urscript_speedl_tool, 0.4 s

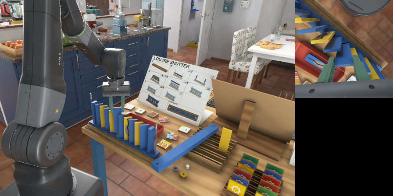R -118 467 811, 0 100 0, -99 0 -13, 35. Base. Camera 1429, 1 45 89, 100 -3 0

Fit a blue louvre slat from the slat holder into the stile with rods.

speedl(in_tool([0.002, -0.002, 0.005, 0.00, 0.00, 0.00]), a=5)
rq_move(187)
set_base([0.000, 0.000, 0.000])
